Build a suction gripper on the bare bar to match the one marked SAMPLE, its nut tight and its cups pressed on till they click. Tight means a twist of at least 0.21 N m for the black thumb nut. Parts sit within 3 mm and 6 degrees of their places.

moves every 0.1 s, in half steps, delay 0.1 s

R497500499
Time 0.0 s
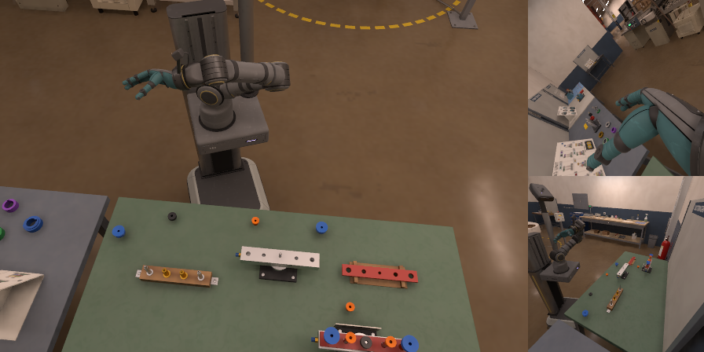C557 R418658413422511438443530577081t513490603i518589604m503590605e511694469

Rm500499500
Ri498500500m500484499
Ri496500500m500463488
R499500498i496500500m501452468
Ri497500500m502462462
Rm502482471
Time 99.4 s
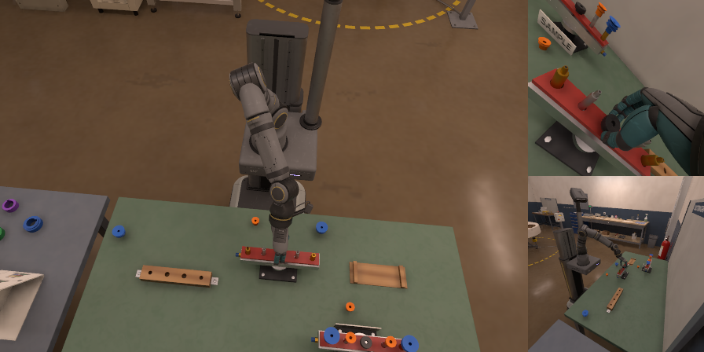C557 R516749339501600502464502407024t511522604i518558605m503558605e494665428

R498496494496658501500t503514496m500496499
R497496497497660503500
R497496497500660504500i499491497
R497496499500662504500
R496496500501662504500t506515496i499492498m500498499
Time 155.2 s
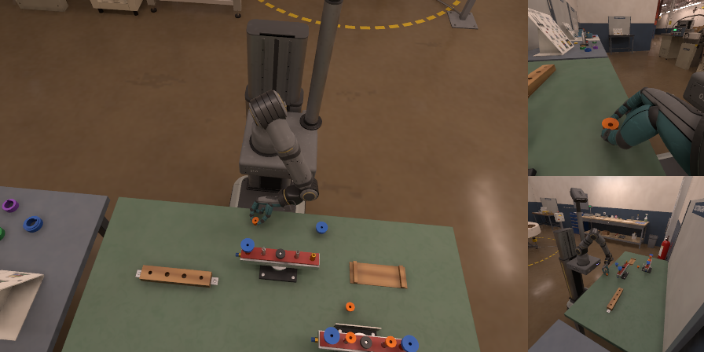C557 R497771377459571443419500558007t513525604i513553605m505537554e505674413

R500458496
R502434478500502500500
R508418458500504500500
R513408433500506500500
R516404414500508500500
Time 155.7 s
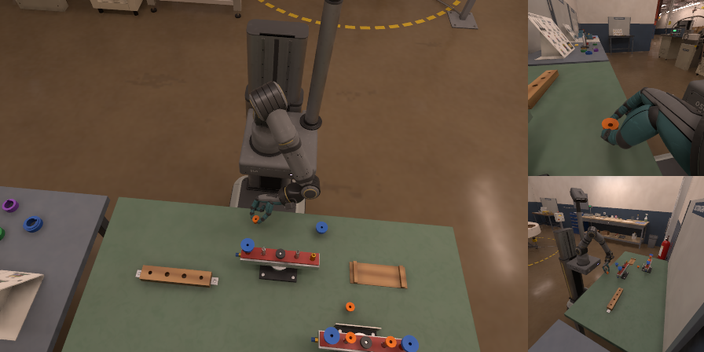C557 R498760372458571443420500560008t513525604i513553605m505537553e505669420

R517404406500508500500
R518404401500508500500
R518404401500508500500
R519404400498508501500
R518408403498508501500
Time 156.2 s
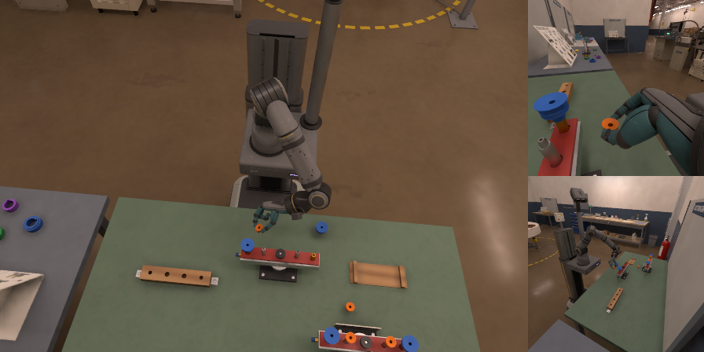C557 R501742354455571446423500564008t513525604i513553605m505537553e505670418

R518418407498506501500
R513452428
R507486450500502500500
R503506473500502500500
hold
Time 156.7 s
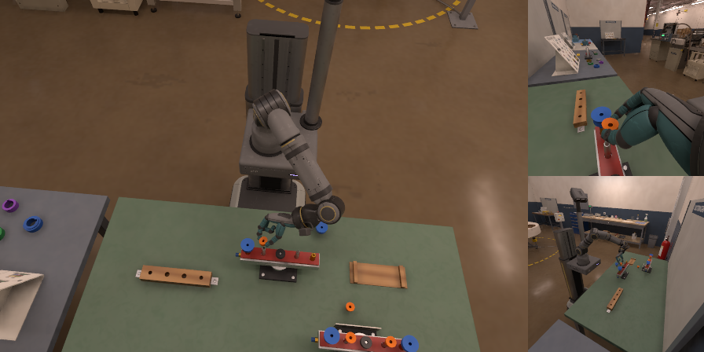C557 R503733341453571448426500567009t513524604i513554605m505537553e507675412

R500506496
hold
hold
hold
R500500500499500503500
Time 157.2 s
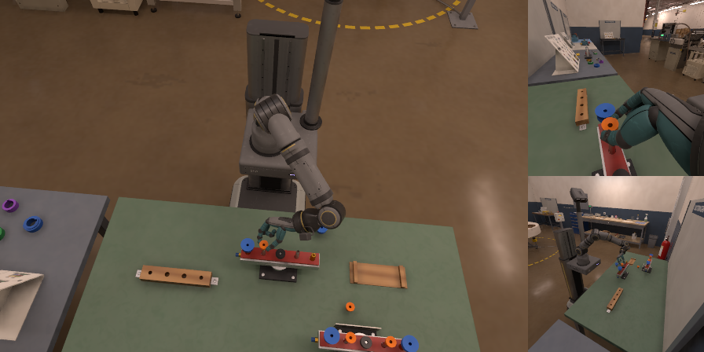C557 R504734341453571448426500567011t513523605i513555605m505537553e508676411

R501502502500500506500
R501506502
R501510502
R498512501t501513496m500500499
R498514501
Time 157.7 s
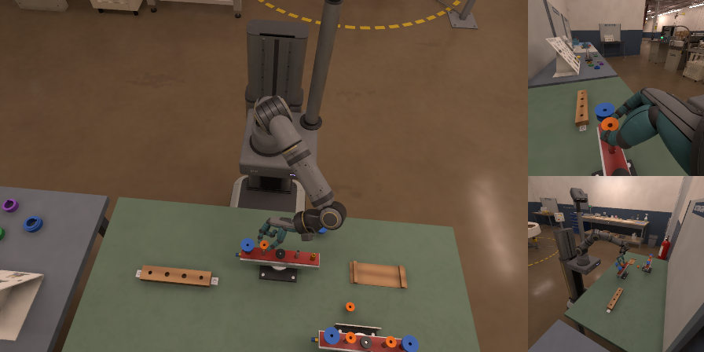C557 R504735341451570448426498567011t513523605i513555605m505537553e508677410

R498514501
R498514501
R498510501
hold
hold
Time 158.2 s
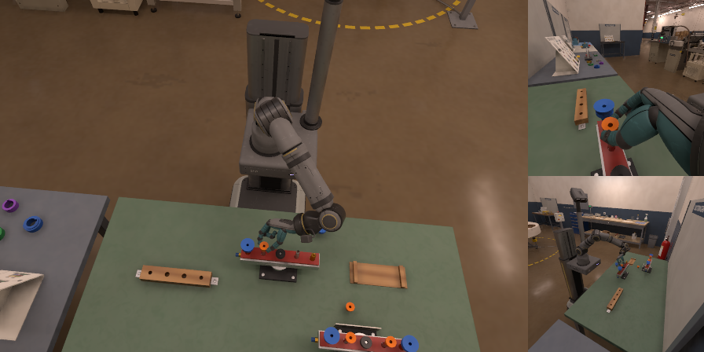C557 R504738341451570448426497567011t513523604i512555605m505537552e508677409

hold
R500500500t500509498i501491498
R501500502t500503499i501497499
Rt500499500i500501500
Rt500499500i500501500
Rt500498500i500502500
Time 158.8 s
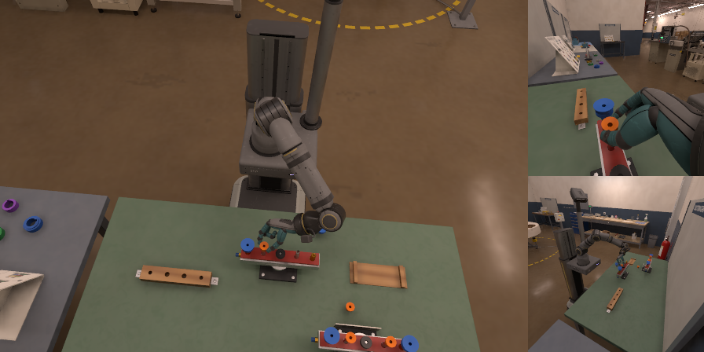C557 R504738341451570448426498567013t513521604i512557606m505537552e508677409

Rt500498500i500502500
R498492501t500494500i500506500m500500502
R498484501m500499505
R498476501m500499507
R498474501t499504500i500495500m500499508
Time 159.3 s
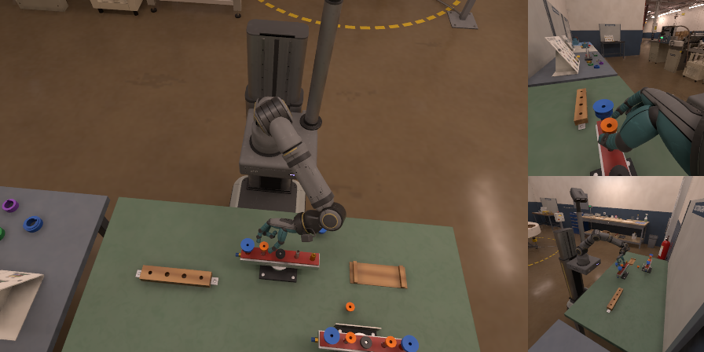C557 R504736341451570448426498567021t513516604i512563606m505536556e508677410

R498478501t499506500m500500506
Ri500494500
R497492499t500505500i500493500
Rt500504500i500493500
Rt500504500i500493500
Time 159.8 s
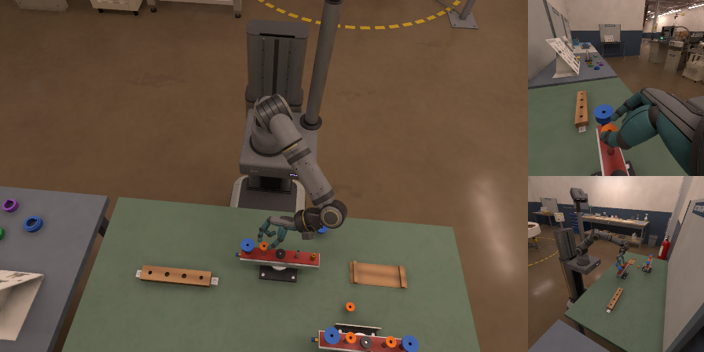C557 R504733341451570448426498567008t513524605i513553606m505536562e508676411

Rt500504500i501493500
Rt500504500i501493500
Rt500504500i501493499
Rt500505500i501494499
Rt500505500
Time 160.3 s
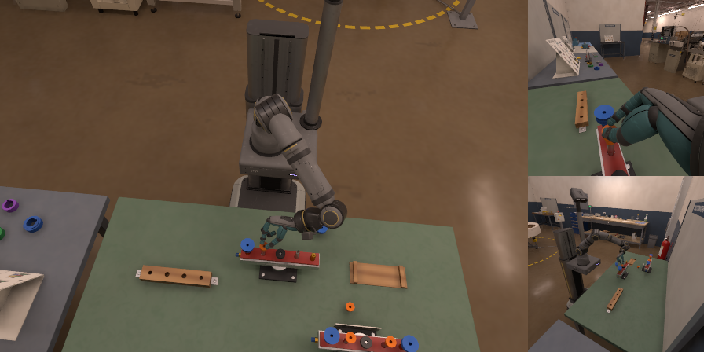C557 R504733341451570448426498567000t513529605i514544605m505536562e508676411

Rt500505500
Rt500505500
Rt500505500
Rt500503499i500497499
R500500500t501509497i502490497m500500498
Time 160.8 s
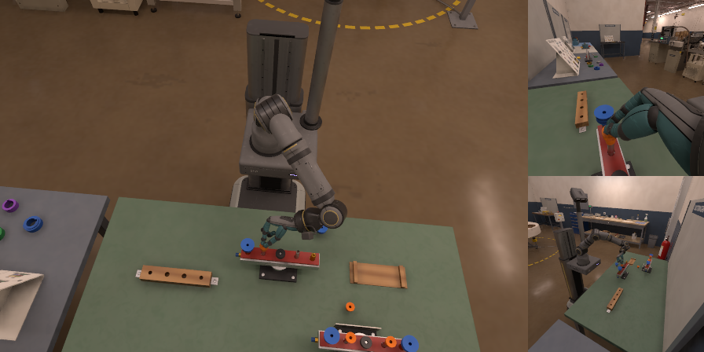C557 R504733341451570448426498567000t513534605i514543605m505536562e508676411

R500512500t501505498i501494498m500500497e493506494
R500524500
R498530501m500500497
R500530500t500504498
Rt499510496i502490496
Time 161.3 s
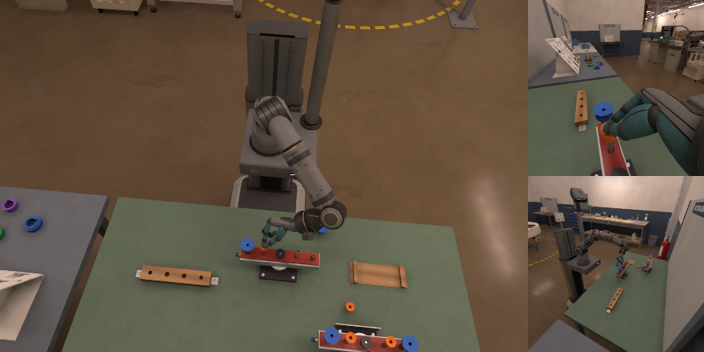C557 R504735342450569447426498567000t516533604i515542605m505537558e508677410

Rt499516494i503484493m500500498
Rt498517493m500500497
R496520495i502484492
R498512494t498515494i502486494m500500497
R500502496t498513496i502490496
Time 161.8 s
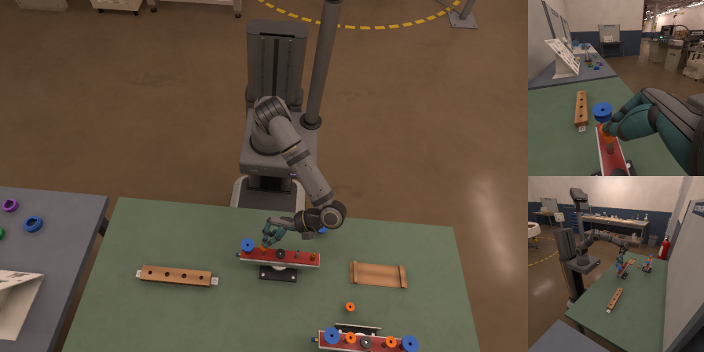C557 R504735342450568447426498567000t517533605i515540605m505537555e508677410

R500496496t497506498i501498499m500500501
R499488496t496492500i498514502m500500505
R496486495t495482500i497520501m500499506
R496488495t497482500i498521500m500500506
Ri499515499m500500504
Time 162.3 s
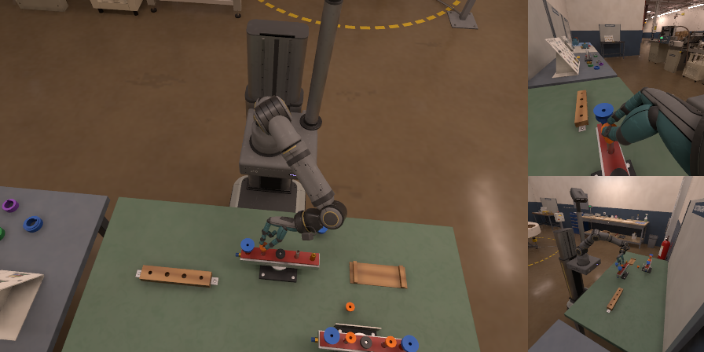C557 R504734341451570448426498567016t513519605i513558606m506536561e508676410

hold
R497498499t500498500
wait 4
R497502499
R498510501
R498518501
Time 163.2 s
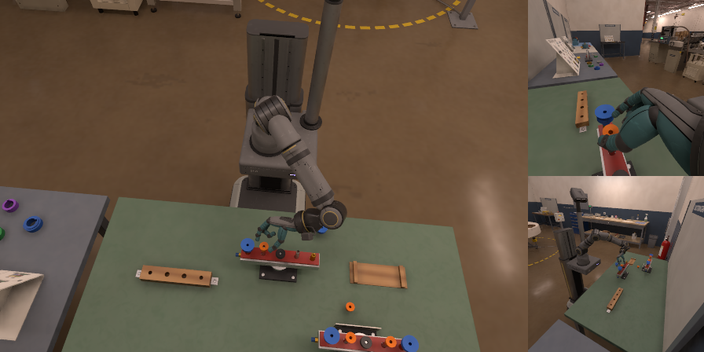C557 R504734341451570448426498567022t513515605i513563606m505536562e508676410

R498524501
R500524500t500504500i499495500
R499518498t500506500i499493500
R500512500t500506500i500493500
R498506501t500505500i500492500
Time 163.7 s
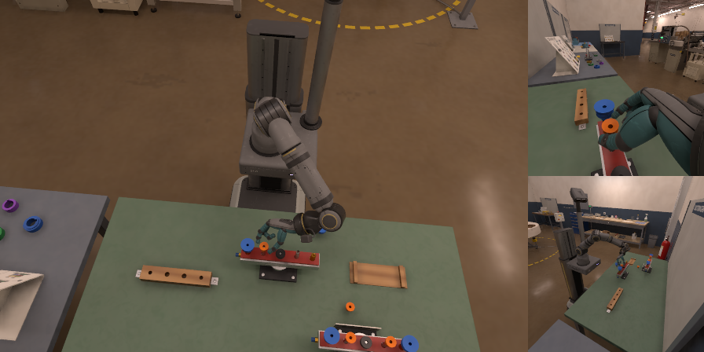C557 R504738341451570448426498567015t513520605i512558606m506536562e508678409

Rt500505500i501492500
Rt500505500i500497499
Rt500504499i501493498
Rt501510497i502487496m500500498
R497498499t501516495i503481494m500500497
R499494498t501516495
R499492498t501517495i503481494m500500497
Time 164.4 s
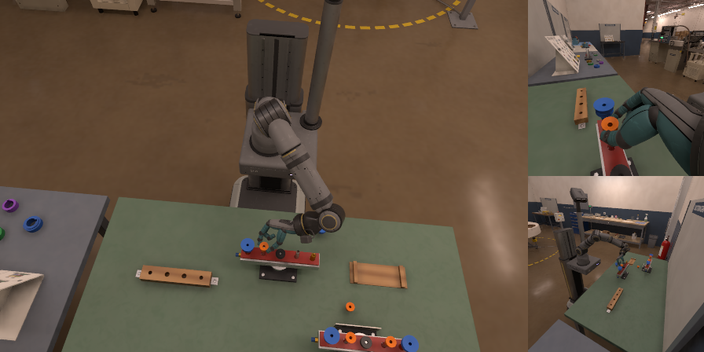C557 R504738341451570448426498567010t513523605i513554606m506536560e508678409

Rm500500497
Ri503481493
Rm500500497
hold
R500494500
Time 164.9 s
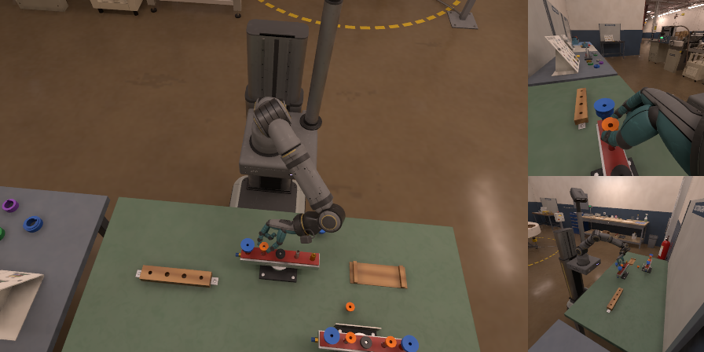C557 R504738341451570448426498567010t512523604i513554606m506536555e508678409

Rt503517495m500500498
Rt503513497i502485496
Rt501504499i501495499m500500499
R501492502t500499500i500501500m500500501
Rt500498500i500501500
Rt500498500i500501500
Rt500498500i500501500
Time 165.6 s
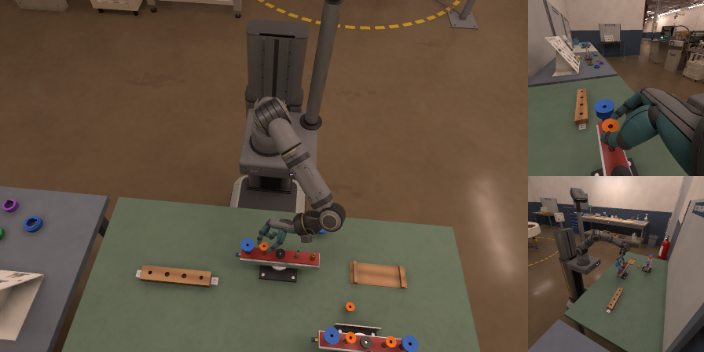C557 R504737341451570448426498567014t511521605i512557606m506536555e508677409

Rt500495500i500506499m500500502
Rt501493500i501509499
Rt501496500i500506499m500500505
R501498502i500502500m500500505
R509484512t501500500i500499500
R523470521500498500500m499500503
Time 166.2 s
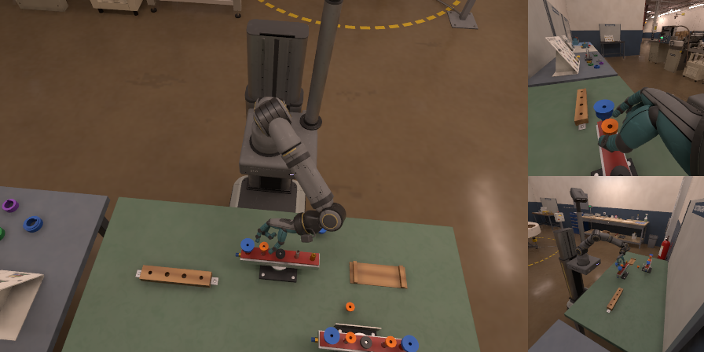C557 R504737341451570448426498567022t512515605i513564606m506536560e508677409

R550462517500490500500
R574466504497478499500
R595480479497466499500
R608494458496458500500
R614506445496452500500
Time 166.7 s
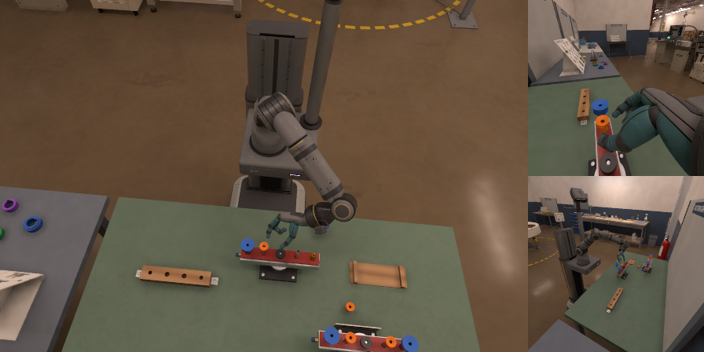C557 R516731341457569442419498558022t513515605i513564606m505536562e512676411

R618512440496450500500
R616516438494448500500
R612522440494446500500
R604532443493446498500
R597542446493446498500
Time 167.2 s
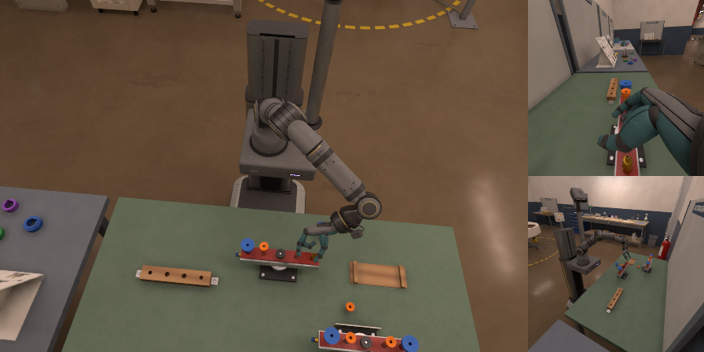C557 R541735328480567428403499526022t513515605i513564606m505536562e520682407

R588554449493446498500
R580566452493446498500
R571578457496446500500
R565588462496446500500
R558600467496446500500
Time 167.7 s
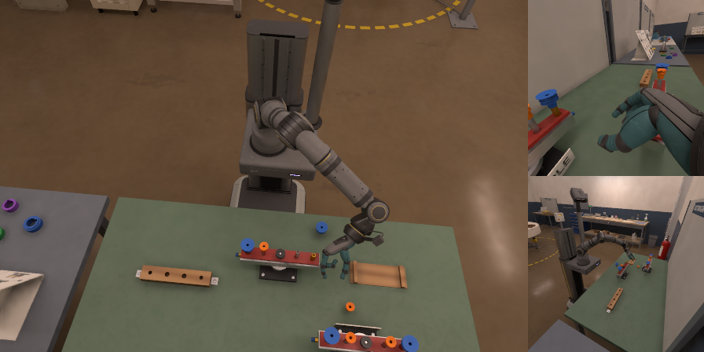C557 R557747319506564424400500492022t513515605i513564606m505536562e524688404

R549606471495448498500
R538600477495454498500e495540476
R528584483497462497500
R515556490
R507532495499486498500
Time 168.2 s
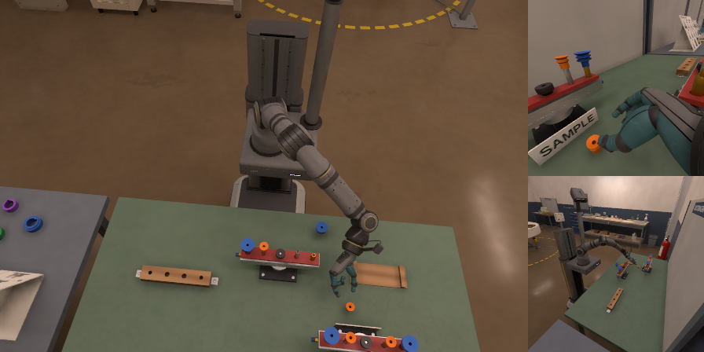C557 R565764314528562427406500465022t513515605i513564606m505536562e524695400

hold
hold
hold
hold
hold
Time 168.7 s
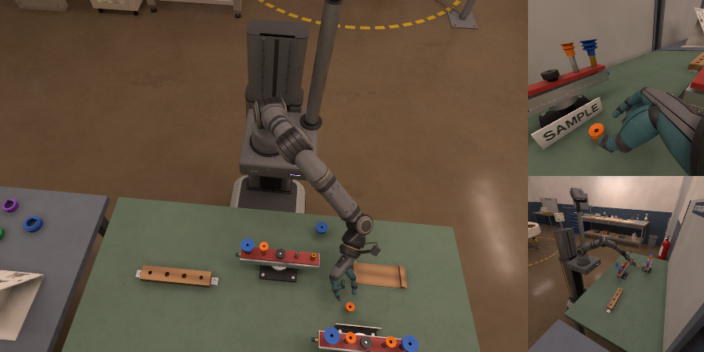C557 R566766314530562427407500462022t513515605i513564606m505536562e524695399

hold
hold
R496496500
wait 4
R503508490
R506514483
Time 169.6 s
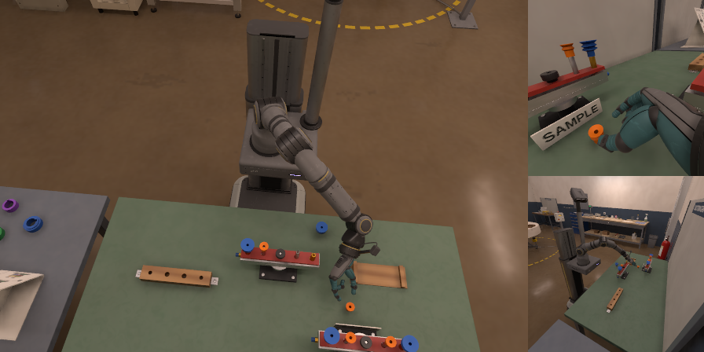C557 R566766314530562427407500462022t513515605i513564606m505536562e523695399

R511522474
R513524472t500503500i500496500
R514526469t500505500i500494500
R511524472t500505500
R507518480t500505500i500494500
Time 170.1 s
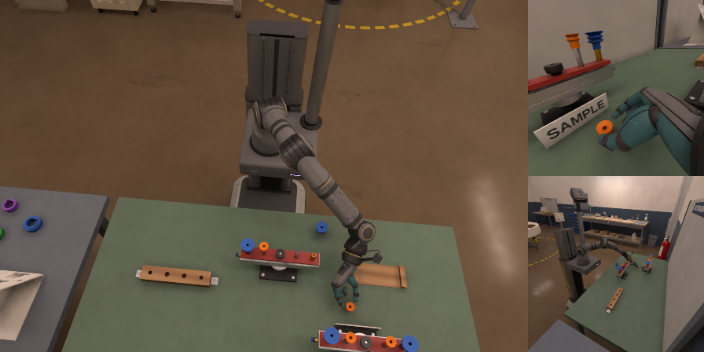C557 R568771308530562427407500462015t513520605i513559606m505536562e527702397

Rt500504500i500494500
R500502496t500504500i500494500
Rt500501499i500497499
Rt500506499i500494498m500500499
Rt500510497i501490496m501500497
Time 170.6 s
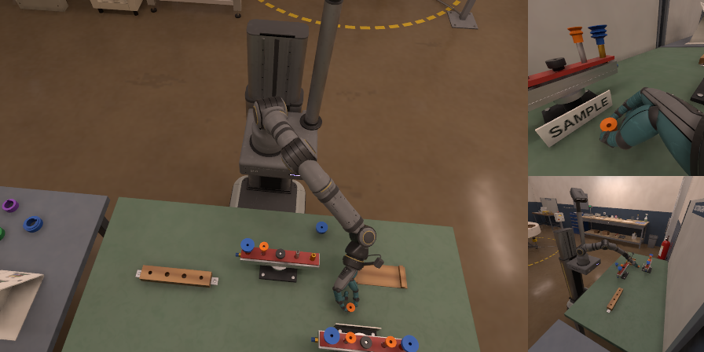C557 R569771307530562427407500462012t513521604i513555605m505536562e528704397

Rt501513496i502488496
Rt501513497i502489497m500500497
Rm500500497
Ri501489497
R498496501m500500497
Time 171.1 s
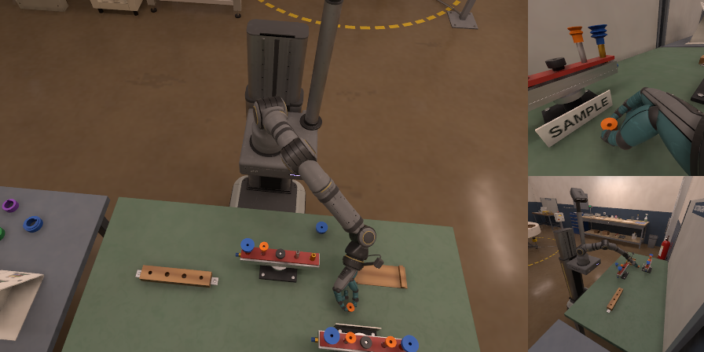C557 R569771307530562427407500462008t513524604i513553605m505536557e527704397

R498478501
R494456502
R480432514500502500500m500500498
R461416528500506500500
R440408545500510500500
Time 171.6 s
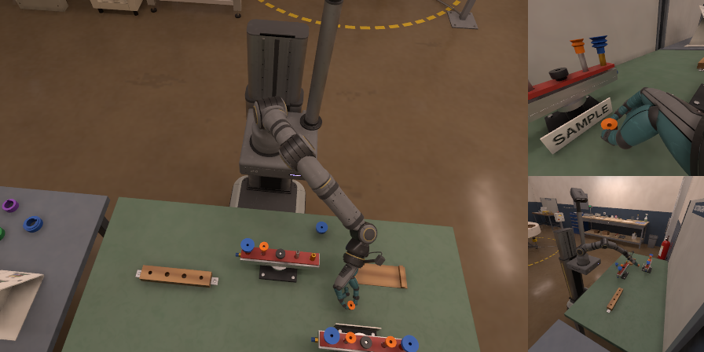C557 R567764309529562427407500463008t513524604i513553605m505536555e525698398

R427406554500512500500m500501498
R417406562500514500500
R412408566500514500500
R409412569501516502500
R405418571501516502500
